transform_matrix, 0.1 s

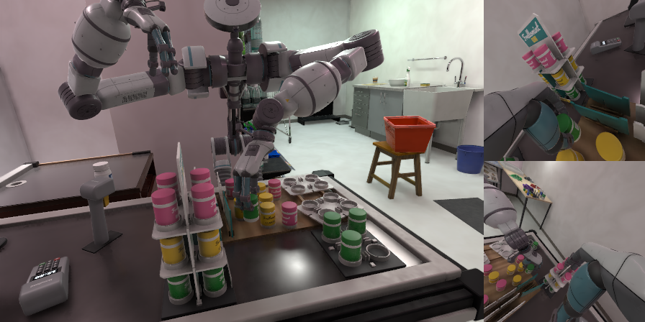R 600 -302 488, 0 0 -100, 91 41 0, 119, tips 21 -14 152, 30 130 154, 6 130 155. L 732 -103 116, 0 0 -100, -80 61 0, 38, tips 21 -29 153, 30 -88 155, 5 -87 155. Camera 1427 -242 469, -93 17 -31, 20 98 -7
right matrix: -0.412 0.911 -0.001 0.600 0.911 0.412 -0.002 -0.302 -0.001 -0.002 -1.000 0.488; gripper: 0.119; thumb: 0.021 -0.014 0.152; index: 0.030 0.130 0.154; middle: 0.006 0.130 0.155
left matrix: -0.605 -0.796 0.002 0.732 -0.796 0.605 -0.002 -0.103 0.001 -0.003 -1.000 0.116; gripper: 0.038; thumb: 0.021 -0.029 0.153; index: 0.030 -0.088 0.155; middle: 0.005 -0.087 0.155

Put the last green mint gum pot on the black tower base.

right matrix: -0.412 0.911 -0.001 0.599 0.911 0.412 -0.002 -0.302 -0.002 -0.002 -1.000 0.488
left matrix: -0.633 -0.774 0.002 0.747 -0.774 0.633 -0.002 -0.081 0.001 -0.003 -1.000 0.169; gripper: 0.023; thumb: 0.022 -0.040 0.151; index: 0.030 -0.080 0.153; middle: 0.006 -0.082 0.153
